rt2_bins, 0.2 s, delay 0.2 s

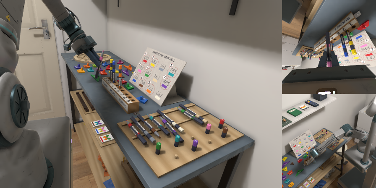R 299 515 158, 56 -36 -74, 57 82 3, 13. Base. Camera 202 -280 391, 33 84 -43, 94 -33 7

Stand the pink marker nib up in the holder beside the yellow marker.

0 146 152 124 116 112 136 255 128 128 128
